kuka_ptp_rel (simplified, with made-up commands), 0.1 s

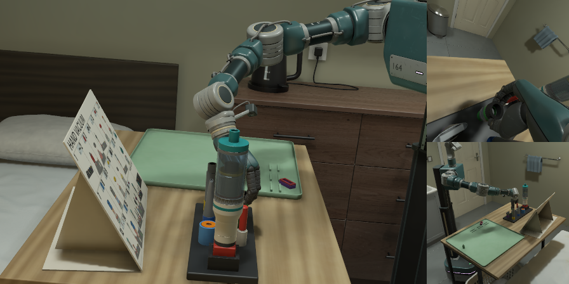R joints 79 13 -102 52 127 -57 -75, 606 58 96, 0 -1 -100, -16 99 -1, 26, tips 15 25 124, 23 68 125, 6 65 125, -10 43 56, -22 42 50. Torso joints 757. Base. Camera 1276 1102 615, -47 -83 -31, -88 47 7

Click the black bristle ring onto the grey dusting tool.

PTP_REL {A1 0.03, A2 0.37, A3 -0.23, A4 0.92, A5 -0.46, A6 0.87, A7 0.29}
GRIP(11.8)
